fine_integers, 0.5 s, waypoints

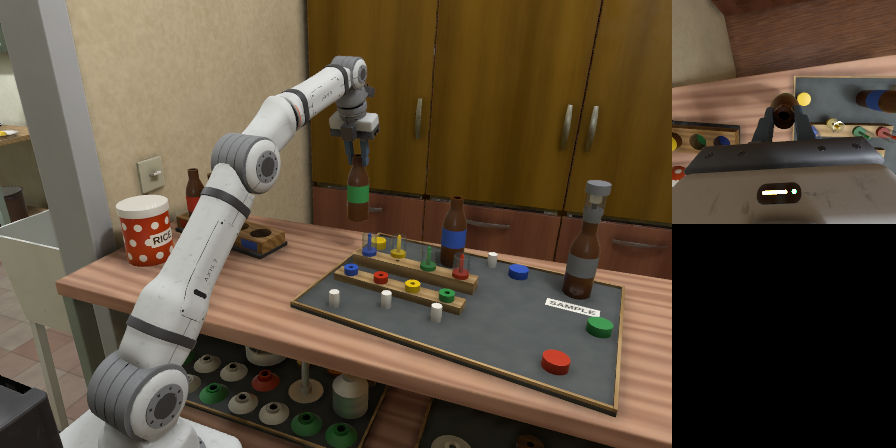R 742 -97 1366, 29 -1 -96, -5 -100 0, 27. Base. Camera -334 -500 1662, 85 37 -38, 39 -92 -1
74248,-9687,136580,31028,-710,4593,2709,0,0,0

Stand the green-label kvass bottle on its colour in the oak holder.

70349,10273,136852,31265,2467,4642,0,-8,0,-1
